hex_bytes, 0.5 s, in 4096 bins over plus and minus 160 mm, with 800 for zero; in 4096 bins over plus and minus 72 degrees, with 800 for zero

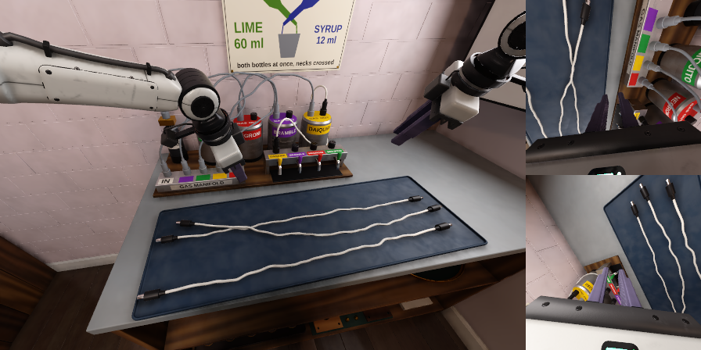R 358 246 451, -10 88 46, -44 38 -82, 24. L -64 336 407, 16 92 37, -43 -27 86, 24. Base. Camera 470, 0 65 76, 100 0 0

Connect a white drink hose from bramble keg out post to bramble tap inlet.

AF38EE9006F19CD52CCF7A827647F68CCA1DA1FD02800800800
